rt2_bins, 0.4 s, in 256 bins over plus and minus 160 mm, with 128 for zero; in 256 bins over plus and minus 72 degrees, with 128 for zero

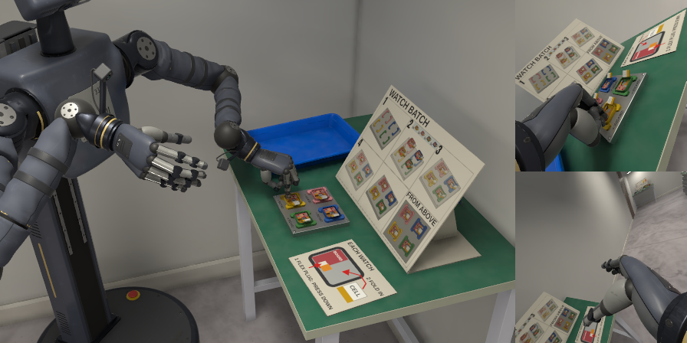R 513 -168 395, 66 65 -38, 72 -70 5, 96, tips 15 -12 123, 21 106 124, 4 106 125, -13 107 122, -28 104 102. L 499 250 35, 32 11 -94, -94 -11 -33, 0, tips 21 -44 80, 17 -48 125, 6 -43 74, -10 -40 66, -22 -38 60. Base. Camera 1053 -898 933, -41 73 -54, 88 47 -4

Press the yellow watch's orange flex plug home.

0 128 128 128 128 128 128 0 128 128 128 128 128 128 128 128 128 128 128 128 128 128 128 146 131 150 131 131 125 255 128 128 128 128 128 128 128 128 128 128 128 128 128 128 128 128 128 128
